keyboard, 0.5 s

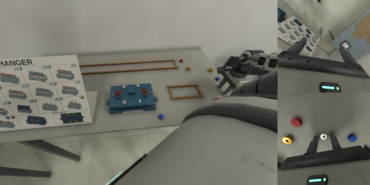R 469 495 406, 0 100 0, -10 0 99, 39. L -516 -23 8, 0 100 0, -81 0 -59, 110. Base. Head -36 52. Camera 1330, 0 79 61, 100 0 0

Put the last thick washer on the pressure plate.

R> f2 s1 x39
